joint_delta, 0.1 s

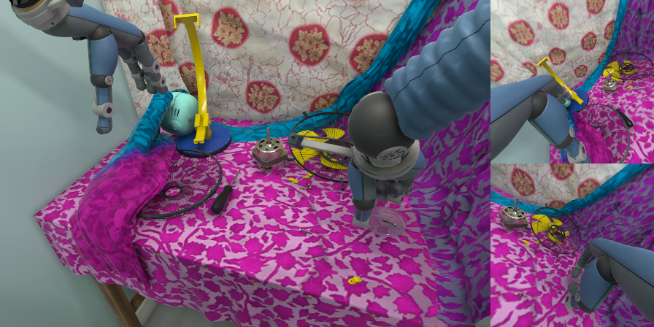R joints 114 20 33 108 49 48 -57, 699 -188 52, 1 0 -100, 98 -20 1, 4, tips 29 53 176, 32 97 179, 10 70 119, -18 65 106. L joints 152 5 -2 119 -4 4 -1, 665 302 268, 0 0 -100, -100 0 0, 154, tips 26 17 196, 37 -167 198, 7 -168 200, -22 -169 194. Torso joints 247. Camera 162 -176 543, 74 35 -58, 36 -93 -9

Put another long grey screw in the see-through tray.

R493456525527488523524501t500500500i501500500m500500500r500500500 L500501500500500500500500
